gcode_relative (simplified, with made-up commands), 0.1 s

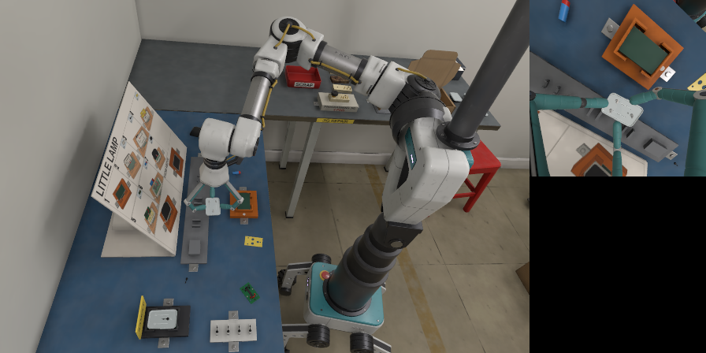R 545 25 9, 3 1 -100, -30 95 0, 43, tips 0 -24 166, 26 14 167, -26 14 168. Base. Camera 393 627 864, 1 -67 -74, -98 -15 12

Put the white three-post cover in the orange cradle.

G91 G1 X0.0 Y0.0 Z0.0 A0.0 B0.0 C0.0 S28.1
